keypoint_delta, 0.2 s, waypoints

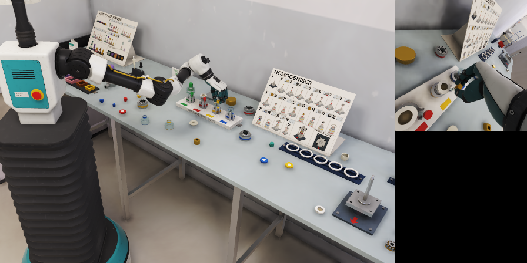R 125 905 1673, 0 100 0, 97 0 -25, 9, tips 15 33 124, 24 55 125, 7 58 126, -10 41 62, -21 40 56. Base. Camera 1017, 1 55 84, 100 -2 0

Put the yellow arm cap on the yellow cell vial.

R500514500509500497491500503t500504499i500499499m500499500r500500500l500500501 B499500500
